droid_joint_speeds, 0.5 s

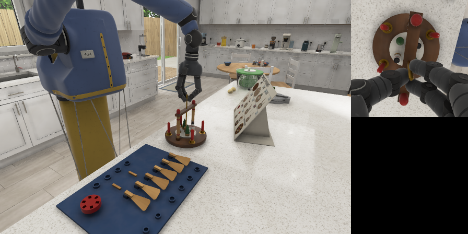R joints 119 2 -116 96 -65 29 -12, 700 154 218, -5 -4 -100, -97 -26 6, 0, tips 0 -10 176, 15 9 178, -15 5 176. Torso joints 777. Base. Camera 1274 -556 530, -62 67 -42, 73 68 0

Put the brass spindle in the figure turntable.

[-0.06, -0.01, -0.02, 0.00, 0.02, -0.06, 0.01, 1.00, 0.000, -0.011, 0.003, 0.000, 0.013, 0.004, 0.000, 0.007, 0.000, 0.000, 0.000, 0.000, 0.000]
